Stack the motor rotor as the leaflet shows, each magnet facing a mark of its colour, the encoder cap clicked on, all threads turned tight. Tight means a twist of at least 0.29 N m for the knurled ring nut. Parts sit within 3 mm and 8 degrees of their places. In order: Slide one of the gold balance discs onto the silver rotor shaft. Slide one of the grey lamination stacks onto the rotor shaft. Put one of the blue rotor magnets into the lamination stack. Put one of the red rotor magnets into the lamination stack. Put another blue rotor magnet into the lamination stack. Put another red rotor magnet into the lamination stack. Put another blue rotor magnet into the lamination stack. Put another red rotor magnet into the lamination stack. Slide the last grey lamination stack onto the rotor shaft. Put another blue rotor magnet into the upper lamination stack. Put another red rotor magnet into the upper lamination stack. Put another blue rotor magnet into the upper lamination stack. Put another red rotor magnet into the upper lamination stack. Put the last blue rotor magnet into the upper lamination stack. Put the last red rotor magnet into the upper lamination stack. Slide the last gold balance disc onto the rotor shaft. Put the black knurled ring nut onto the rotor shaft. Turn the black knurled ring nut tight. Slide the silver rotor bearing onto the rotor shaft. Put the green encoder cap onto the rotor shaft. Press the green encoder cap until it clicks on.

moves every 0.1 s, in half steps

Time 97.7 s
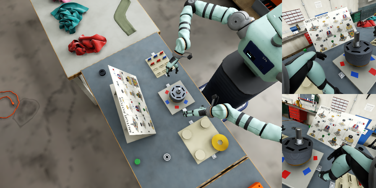C570 R539794390516590459408498460026t513512604i513565605m505536562e573754490 L570794325485590541594500535081t513522596i517399597m503398598e657727278

R480528602534492513500t500502500i500498500m500500501 L578522420475490493500e561490473
R482528603533492515500t500499500m500500501 L579522418475490493500
R482530601531492515500t500498500 L579524418474490491500
R483528597529494514500 L579524418474490491500
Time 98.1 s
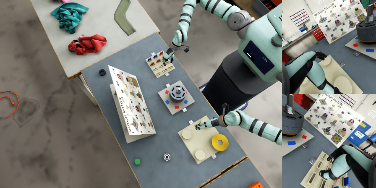C570 R534801414507598483411499454022t513515604i513562605m505536563e580743500 L587800307487597522591503542081t513522596i517399597m503398598e672725272

R485526583528494512500t500501500 L578524420475490493500
R488524565522494510500 L575524423477490494500e555498490
R492524543515498506500 L565520431479492492500
R497524524508500502500 L553514444481494493500
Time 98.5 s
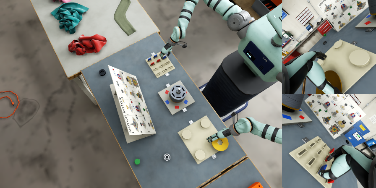C570 R531808429501600499413500451022t513515604i513563605m505536563e584739503 L603805290491599504588507548081t513522596i517399597m503398598e685725270

R500516508 L538512459487494496500
R501506502 L526514474492496498500
L514510487
L505502495498500499500
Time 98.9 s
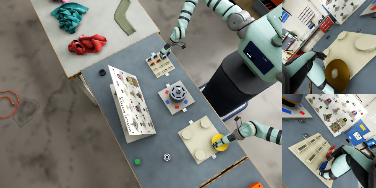C570 R531810430500600500413500451022t513515604i513563605m505536563e584740503 L609808283493600497586508550081t513522596i517399597m503398598e690726269

hold
hold
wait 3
L500498500
hold
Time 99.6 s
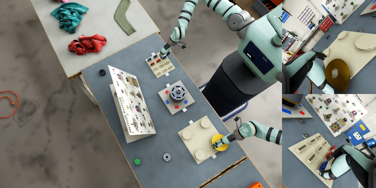C570 R531810430500600500413500451022t513515604i513563605m505536563e584740503 L609809283493600496587508549081t513522596i517399597m503398598e690726269

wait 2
R502498499t500505500i500495500
R502502499
Rt500505500i500495500
R502500501t500504500i500495500
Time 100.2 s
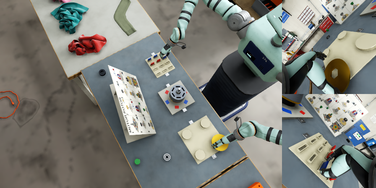C570 R531811430500600500413500451015t513520604i513558605m505536563e584741503 L609809283493600496587508549081t513522596i517399597m503398598e690727269

Rt500504500i500495500
R502492501t499500500i500499500
R502476501502498501500t500504499i501495499m500500499
R502462494501496502500t500509498i501491498m500500497
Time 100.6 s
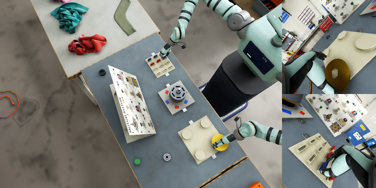C570 R531809430500600500413500450013t513521605i513557606m505536562e584740503 L609809283493600496587508549081t513522596i517399597m503398598e690727269

R503454476499488502500t501511497i501490497
R500452454500474500500m500500497
R497458429501460498500t501512497i501489497m500500497 L502498501
R496462410500450500500
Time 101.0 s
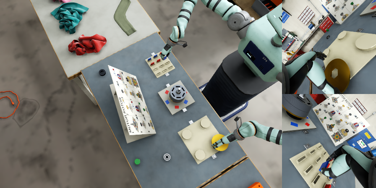C570 R530800420500600501424501435012t513522604i512556605m505536558e580740500 L609808283493600496587508549081t513522596i517399597m503398598e690727269

R497462398500444500500i502489497m500500497
R497458391498440499500
R498456389498438499500
R498458389499438502500m500500498
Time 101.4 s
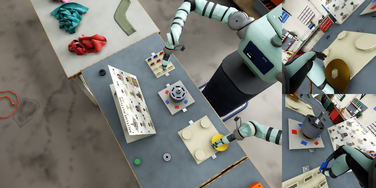C570 R529792396501600501460501408012t513522604i513556605m505536556e569749484 L609809283493600496587508549081t513522596i517399597m503398598e690727269

R498458389499438502500
R499458390500438500500
R507464392498440499500m500501498
R518470399498444501500
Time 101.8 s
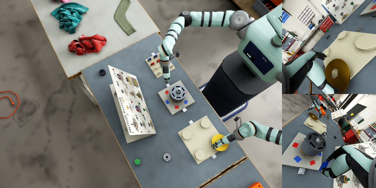C570 R529784372501600501507501400012t513522604i513556605m505537554e559752457 L609809283493600496587508549081t513522596i517399597m503398598e690726269

R530480415499448502500
R540488432499456502500
R540494447498464501500
R536498460499472502500
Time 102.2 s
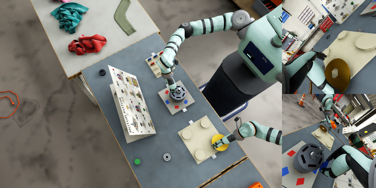C570 R537781355500600500541500409012t513522604i513556605m505538553e559751438 L609809283493600496587508549081t513522596i517399597m503398598e690726269

R523508475500482500500
R513514489500490500500
R507510498
hold
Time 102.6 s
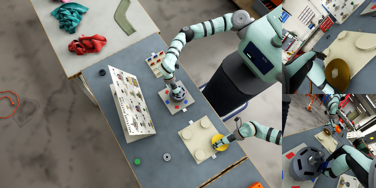C570 R540784351500600501550501413012t513522604i513556605m505538553e560753433 L609809283493600496587508549081t513522596i517399597m503398598e690726269

hold
hold
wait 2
R499496504
hold
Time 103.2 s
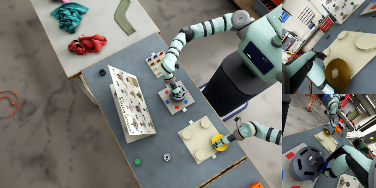C570 R540784351500600501549501413012t513522604i513556605m505538553e560753433 L609809283493600496587508549081t513522596i517399597m503398598e690726269

Rt502511498
hold
hold
R503502503
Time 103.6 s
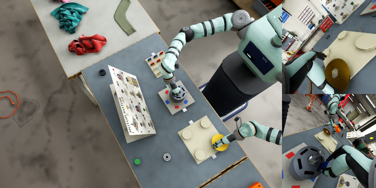C570 R540784351500600501549501413012t514522605i513556605m505538553e560752433 L609809283493600496587508549081t513522596i517399597m503398598e690726269

R503508503498502499500
R501512502
R501514502
R501518502
